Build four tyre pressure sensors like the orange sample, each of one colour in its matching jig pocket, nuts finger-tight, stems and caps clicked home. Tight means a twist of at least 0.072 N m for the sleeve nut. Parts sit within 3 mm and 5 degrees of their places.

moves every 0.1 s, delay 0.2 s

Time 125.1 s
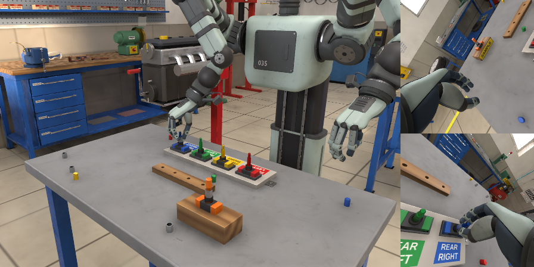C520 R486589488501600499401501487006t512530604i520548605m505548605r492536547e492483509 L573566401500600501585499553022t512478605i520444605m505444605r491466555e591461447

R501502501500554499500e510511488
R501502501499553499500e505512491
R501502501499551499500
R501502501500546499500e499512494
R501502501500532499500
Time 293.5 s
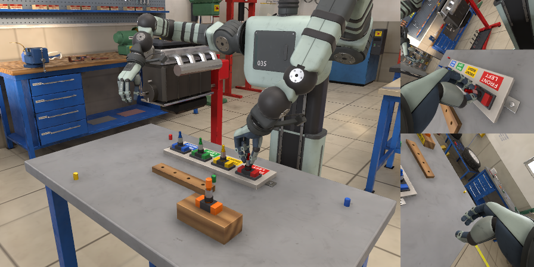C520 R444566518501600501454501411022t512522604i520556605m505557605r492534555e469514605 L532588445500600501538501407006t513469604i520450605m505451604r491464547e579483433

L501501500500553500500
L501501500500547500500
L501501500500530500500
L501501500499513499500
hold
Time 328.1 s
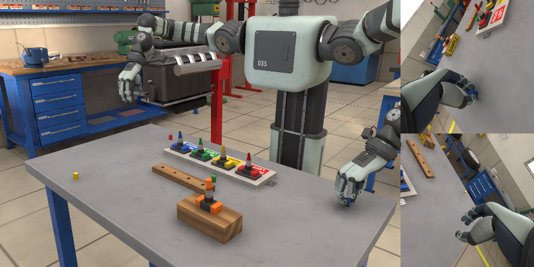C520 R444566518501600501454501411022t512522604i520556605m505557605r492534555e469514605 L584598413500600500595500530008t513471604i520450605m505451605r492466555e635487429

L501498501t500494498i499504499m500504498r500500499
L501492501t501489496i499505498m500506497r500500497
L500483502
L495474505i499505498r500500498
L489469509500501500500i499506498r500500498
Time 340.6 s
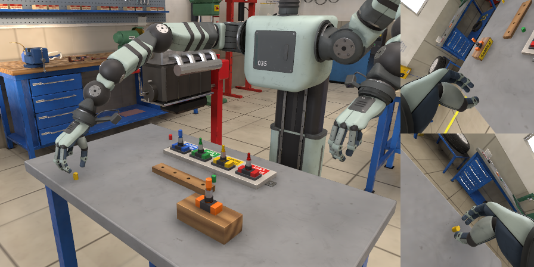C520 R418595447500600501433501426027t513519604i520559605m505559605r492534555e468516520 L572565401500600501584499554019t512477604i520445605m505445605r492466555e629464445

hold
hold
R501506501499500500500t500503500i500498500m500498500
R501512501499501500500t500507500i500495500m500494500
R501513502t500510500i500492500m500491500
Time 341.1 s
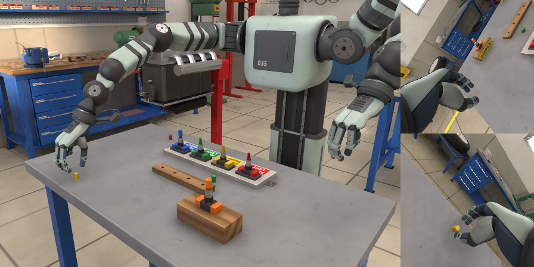C520 R417595448500600501433501426027t513519604i520559605m505559605r492534555e468516521 L572565402500600501584499554019t512477604i520445605m505445605r492466555e629464445

R500508501t500505500i500490500m500495500
R500504502t500504500i500496500m500495500
R501501502t500503500i500496500m500496500
Rt500504499i500500499m500498499
Rt499500500i500499500m500499500
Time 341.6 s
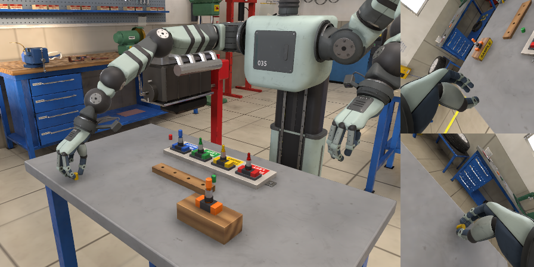C520 R418600447500600500433500426010t513527604i520550605m505551605r492534555e469520520 L572565402500600501584499554019t512477604i520445605m505445605r492466555e629464445

Rt500502499m500499499
R500498501t500505499i500497500m500496499r500500499
R502491502t501508498r500500497
R506483502500499500500t500504499i500498499m500497499
R519478504500494500500t500505499
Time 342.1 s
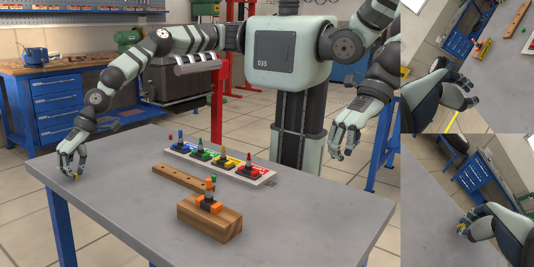C520 R417600447500600500432500426007t513529604i520549605m505549605r492534555e469520520 L572565402500600501584499554019t512477604i520445605m505445605r492466555e629464445

R535479506500487500500t500505498i499498499m500496498r500500498
R547482508500483500500t500506498r500500498
R552487508500481500500t500508497i499497499r500500498
R554489507500481500500i499496499m499495498r500500498
R555489507500481500500t501509497r500501498e497484516
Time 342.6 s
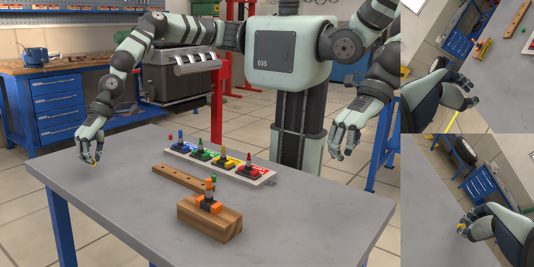C520 R435590450500600500450500413006t513530604i520549605m506549605r492534551e464505531 L572565402500600501584499554019t512477604i520445605m505445605r492466555e629464445

R555489508500480500500e498486514
R554489508500480499500m500495498r500501498e499488511
R554488508500481499500t500509497e501489507
R554488507500481499500
R554489507500481500500t499505499i500497499m500497499r500501499
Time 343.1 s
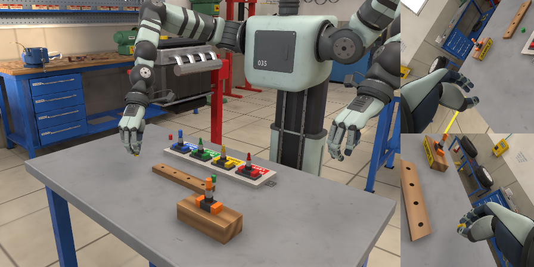C520 R464584453500600500483500402005t514531604i519548605m505548605r492535548e463497538 L572565402500600501584499554019t512477604i520445605m505445605r492466555e629464445

R554489507500481500500
R554489508500481500500
R554488508500481499500t500506498
R554489508500480499500
R554489507500481500500e508493488
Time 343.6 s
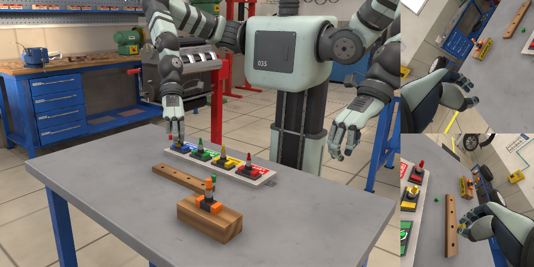C520 R489579456500600499513499401005t513530604i520548605m505549605r492536547e465492537 L572565402500600501584499554019t512477604i520445605m505445605r492466555e629464445

R552492507500481500500
R547496507500482500500
R530505505500488500500 L500499501
R514512503
R504511502
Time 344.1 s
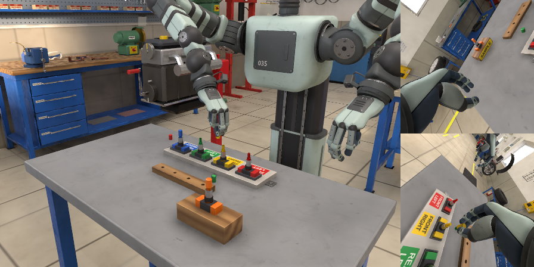C520 R515575459501600499545499411005t513530604i520548605m505549605r492536547e470488531 L572565402500600501584499554019t512477604i520445605m505445605r492466555e629464445

hold
hold
hold
R500501502499500499500
R500503503499500498500
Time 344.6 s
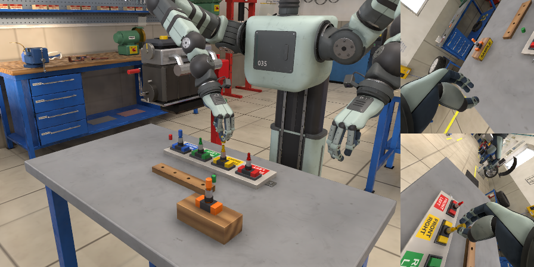C520 R517578460501600500546499411005t513530604i520548605m505549605r492536547e470489528 L572565402500600501584499554019t512477604i520445605m505445605r492466555e629464445

R500504503
R500503502
R500503501t501507498i499497499m500495498
R500504501
R500505501
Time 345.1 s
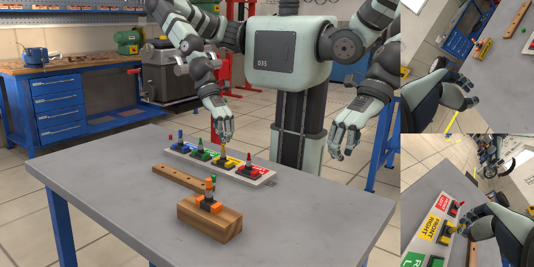C520 R517580460503600499546498411005t513530604i520548605m505549605r492536547e469491529 L572565402500600501584499554019t512477604i520445605m505445605r492466555e629464445

R500506501
R500505501
R500504501
hold
hold
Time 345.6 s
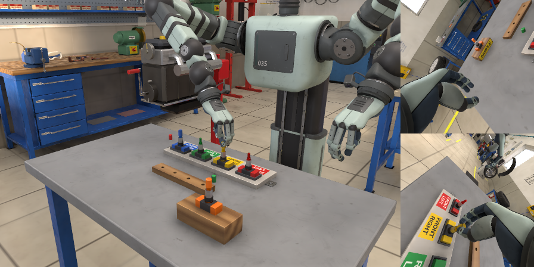C520 R517583460503600499546498411005t514530604i520548605m505548605r492536547e469493528 L572565402500600501584499554019t512477604i520445605m505445605r492466555e629464445

hold
R500500502t500511497i499495499m500494498
R500501502t500512496i499494498m500494497
R500503502t500513496
R500504501m500493497
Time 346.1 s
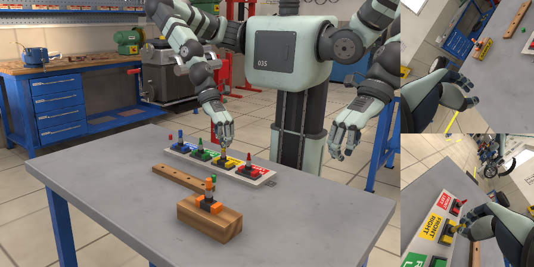C520 R517583460502600499546498411004t513531604i520548605m505548605r492536547e469493528 L572565402500600501584499554019t512477604i520445605m505445605r492466555e629464445

R500506502t500513495i499494498
R500508502t500515494m499492497
R500508501501500500500t501517493i498493497m499491496
R500506500502500501500t501518493
hold
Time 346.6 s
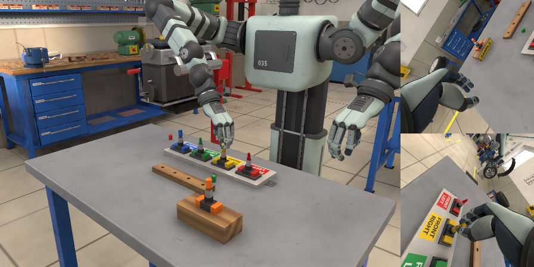C520 R517585459503600498546497411003t513531604i520547605m505548605r492536547e469494527 L572565402500600501584499554019t512477604i520445605m505445605r492466555e629464445

hold
R499501502
R499498503
R499496502
R500496502
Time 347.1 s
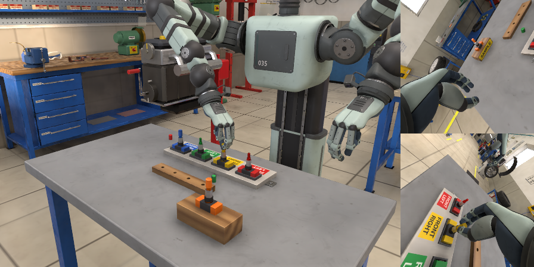C520 R517584459502600500546499411003t513531604i519547604m505548605r492536547e470494526 L572565402500600501584499554019t512477604i520445605m505445605r492466555e629464445

Rt499511496i500495498m500493496r500501500
hold
hold
hold
hold
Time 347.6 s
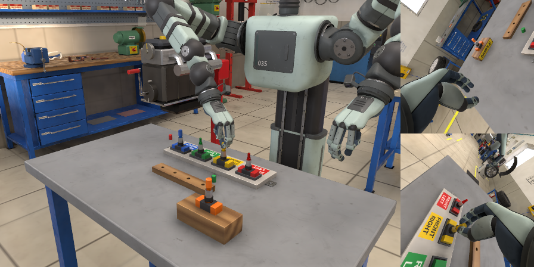C520 R517583460502600500546499411004t513531604i520547605m505548605r492537547e470493527 L572565402500600501584499554019t512477604i520445605m505445605r492466555e629464445

R500501501t500509497i499496499m500494498
R500502501t500503499i500499499m500498499
Rt500499500i500501500m500501500
hold
Rt500499500i500501500m500501500
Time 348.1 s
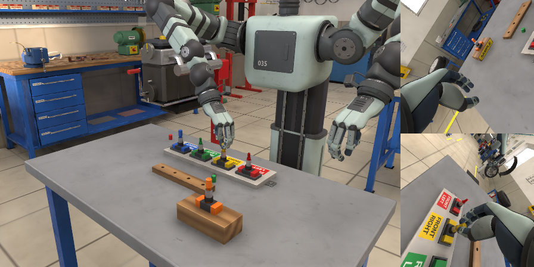C520 R517584459502600500546499411005t513530604i521547605m505549605r492537547e470493526 L572565402500600501584499554019t512477604i520445605m505445605r492466555e629464445

Ri500501500m500501500
Rt500497500i500503500m500503500
Rt500495500i500506500m500506500r500499502
Rt500494500r500498505
Rt500496500i500504501m500503500r500498505
R500499502r500498506
R500494502t500496500i499504501m500503500
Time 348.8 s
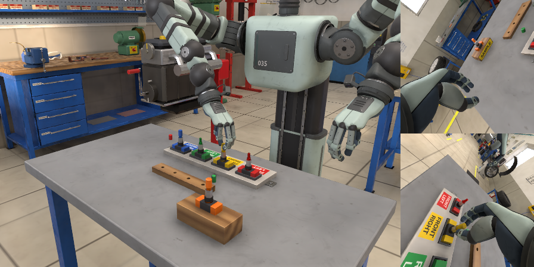C520 R517584459502600500546499411018t513524604i521554605m505555605r492535550e470493526 L572565402500600501584499554019t512477604i520445605m505445605r492466555e629464445

R499489500i499504500m500504500
R496487492500497500500r500500502
R491492483500495500500r500500501
R488505475500492500500e503513486
R486520471501491500500
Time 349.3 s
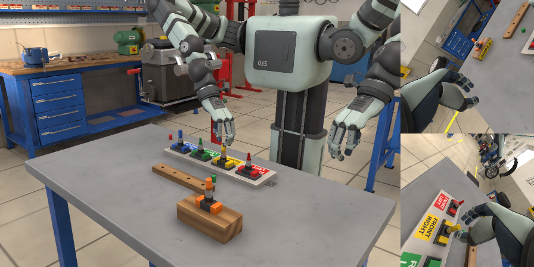C520 R515580456502600500550499413026t513520604i520559605m505559605r492534555e471491526 L572565402500600501584499554019t512477604i520445605m505445605r492466555e629464445

R487528472500491500500
R489528478500493501500
R494523488
R498516496499499500500
R499508501
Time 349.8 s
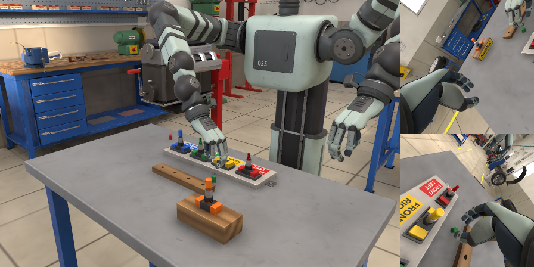C520 R510592443501600501560501420027t513520604i520559605m505559605r492534555e474502516 L572565401500600501584499554019t512477604i520445605m505445605r492466555e629464445

hold
hold
hold
R501505501t500502500i500498500m500498500
R501510500500500501500t500505500i500495500m500495500
R501512501t500508500i500491500m500492500
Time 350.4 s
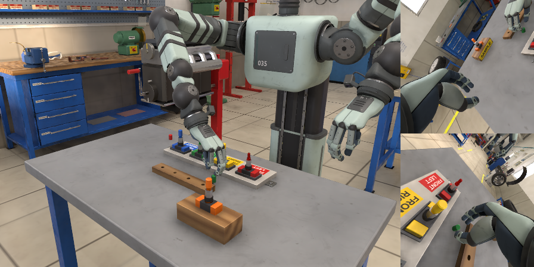C520 R509595443501600500561500420027t513520604i520559605m505559605r492534555e474504516 L572565402500600501584499554019t512477604i520445605m505445605r492466555e629464445

R500509501t500505500i500495500m500495500
Rt500504500i500495500m500495500
Rt500503500i500496500m500495500
Rt499504500
Rt500501500i500498500m500499500
